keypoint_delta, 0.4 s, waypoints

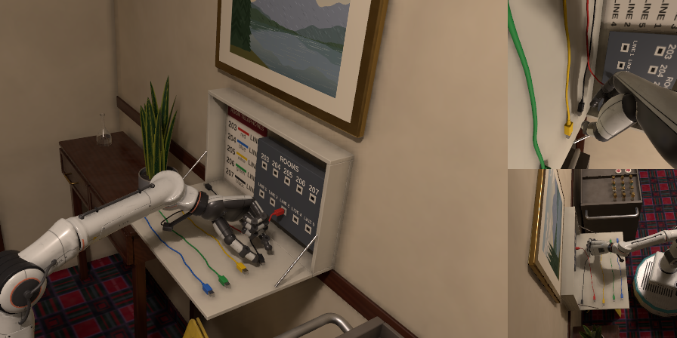R 72 781 1099, 68 56 -47, 56 0 83, 25, tips 21 34 176, 21 99 178, 9 62 105, -14 57 94, -30 56 84. Base. Camera 821, 3 44 90, 100 -7 0

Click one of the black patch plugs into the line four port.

R517499534455494465468495442t500501500i500499500m499500501r500500500l500500500 B500500500
